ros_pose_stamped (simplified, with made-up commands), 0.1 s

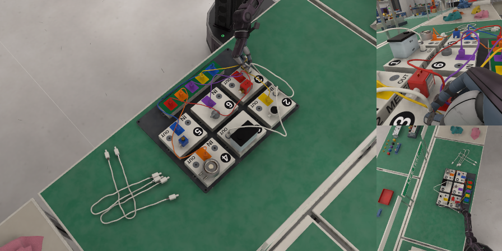R 299 -756 76, 70 -25 -66, -34 -94 0, 0, tips 17 33 104, 18 48 105, 6 38 53, -9 36 47, -18 35 43. Base. Camera 593 -1690 1486, -25 37 -90, 88 47 -5
pose: {position: {x: 0.2988, y: -0.7561, z: 0.0760}, orientation: {x: 0.899, y: -0.155, z: 0.403, w: 0.072}}
gripper: {position: 0.0000}
thumb: {thumb_x: 0.0167, thumb_y: 0.0330, thumb_z: 0.1039}
index: {index_x: 0.0177, index_y: 0.0482, index_z: 0.1054}
middle: {middle_x: 0.0058, middle_y: 0.0376, middle_z: 0.0529}
ring: {ring_x: -0.0089, ring_y: 0.0357, ring_z: 0.0470}
little: {little_x: -0.0184, little_y: 0.0351, little_z: 0.0427}
base: {forward: 0.0000, left: 0.0000, turn_left: 0.000}

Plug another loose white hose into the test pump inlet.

pose: {position: {x: 0.3011, y: -0.7541, z: 0.0665}, orientation: {x: 0.900, y: -0.155, z: 0.401, w: 0.068}}
thumb: {thumb_x: 0.0147, thumb_y: 0.0465, thumb_z: 0.0984}
index: {index_x: 0.0160, index_y: 0.0327, index_z: 0.0988}
middle: {middle_x: 0.0058, middle_y: 0.0376, middle_z: 0.0528}
ring: {ring_x: -0.0091, ring_y: 0.0358, ring_z: 0.0468}
little: {little_x: -0.0178, little_y: 0.0344, little_z: 0.0431}
